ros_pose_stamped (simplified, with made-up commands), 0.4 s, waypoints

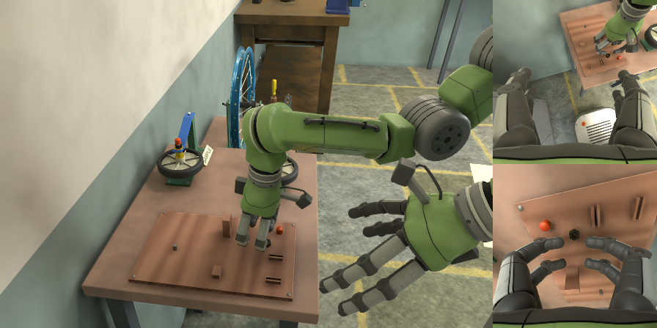R 493 -46 788, 8 -1 -100, 14 99 0, 27, tips 19 -21 131, 18 22 130, -18 22 130, -18 -21 131. L 341 134 957, 69 -17 -70, -28 -96 -5, 126, tips 18 74 147, 18 -74 147, -18 -74 147, -18 74 147. Base. Camera 420 490 1333, 14 -82 -56, -99 -17 -1
right_pose: {position: {x: 0.4929, y: -0.0461, z: 0.7882}, orientation: {x: 0.072, y: 0.997, z: -0.003, w: 0.039}}
right_gripper: {position: 0.0270}
right_thumb: {thumb_x: 0.0186, thumb_y: -0.0213, thumb_z: 0.1307}
right_index: {index_x: 0.0184, index_y: 0.0216, index_z: 0.1302}
right_middle: {middle_x: -0.0184, middle_y: 0.0219, middle_z: 0.1303}
right_ring: {ring_x: -0.0184, ring_y: -0.0212, ring_z: 0.1307}
left_pose: {position: {x: 0.3409, y: 0.1340, z: 0.9569}, orientation: {x: 0.911, y: -0.142, z: 0.385, w: 0.034}}
left_gripper: {position: 0.1261}
left_thumb: {thumb_x: 0.0184, thumb_y: 0.0740, thumb_z: 0.1466}
left_index: {index_x: 0.0184, index_y: -0.0741, index_z: 0.1465}
left_middle: {middle_x: -0.0184, middle_y: -0.0741, middle_z: 0.1465}
left_ring: {ring_x: -0.0184, ring_y: 0.0741, ring_z: 0.1465}
base: {forward: 0.0000, left: 0.0000, turn_left: 0.000}

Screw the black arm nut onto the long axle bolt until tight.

right_pose: {position: {x: 0.4925, y: -0.0458, z: 0.7708}, orientation: {x: 0.078, y: 0.996, z: -0.004, w: 0.039}}
right_gripper: {position: 0.0148}
right_thumb: {thumb_x: 0.0186, thumb_y: -0.0155, thumb_z: 0.1308}
right_index: {index_x: 0.0184, index_y: 0.0141, index_z: 0.1302}
right_middle: {middle_x: -0.0184, middle_y: 0.0145, middle_z: 0.1303}
right_ring: {ring_x: -0.0184, ring_y: -0.0134, ring_z: 0.1307}
left_pose: {position: {x: 0.3412, y: 0.1340, z: 0.9568}, orientation: {x: 0.911, y: -0.142, z: 0.385, w: 0.033}}
base: {forward: 0.0000, left: -0.0001, turn_left: 0.000}
